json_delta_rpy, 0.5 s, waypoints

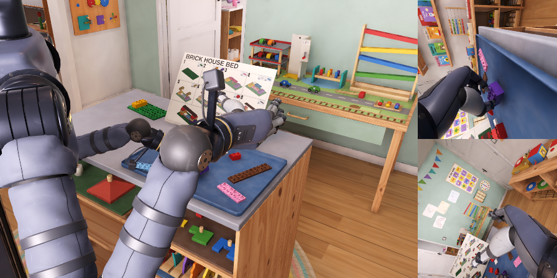R 443 -243 1173, 40 92 3, 90 -39 -19, 96, tips 15 -12 123, 21 106 124, 4 106 125, -13 107 122, -28 104 102. L 479 96 813, 73 24 -64, -31 95 0, 10, tips 14 -29 124, 15 -63 125, 6 -44 69, -10 -40 61, -21 -40 56. Base. Camera 123 -782 1421, 36 80 -47, 92 -40 2

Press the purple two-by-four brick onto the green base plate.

{"right": {"position": {"x": 0.0, "y": -0.1, "z": 0.2}}, "left": {"position": {"x": -0.1, "y": -0.1, "z": 17.8}, "rotation": {"roll": -0.3, "pitch": 0.6, "yaw": 0.4}, "grip": 0.00, "thumb": {"thumb_x": 2.4, "thumb_y": -18.4, "thumb_z": -4.6}, "index": {"index_x": 3.1, "index_y": 18.8, "index_z": -5.2}, "middle": {"middle_x": 0.0, "middle_y": -1.0, "middle_z": -2.9}, "ring": {"ring_x": -1.0, "ring_y": -1.2, "ring_z": -2.9}, "little": {"little_x": 0.0, "little_y": -1.0, "little_z": -2.0}}}
